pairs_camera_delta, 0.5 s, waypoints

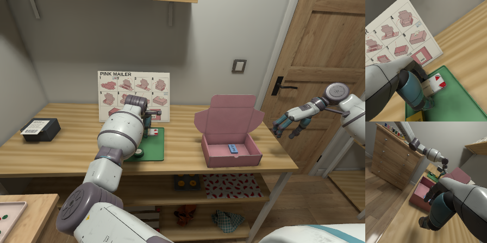R 477 60 845, -23 81 54, -97 -15 -19, 50, tips 21 23 153, 30 93 155, 6 93 155. L -198 47 1005, -6 82 57, 5 57 -82, 64, tips 21 -16 153, 30 -100 155, 6 -100 155. Base. Camera 649, 6 -82 -56

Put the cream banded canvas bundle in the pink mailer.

R: position x=+0 y=+0 z=+0 thumb thumb_x=+0 thumb_y=-1 thumb_z=+0 index index_x=+0 index_y=+0 index_z=+0 middle middle_x=+0 middle_y=+0 middle_z=+0 | L: position x=+1 y=+13 z=-4 grip=+1 thumb thumb_x=+0 thumb_y=+0 thumb_z=+0 index index_x=+0 index_y=+0 index_z=+0 | base forward=+0 left=+0 turn_left=+0.0
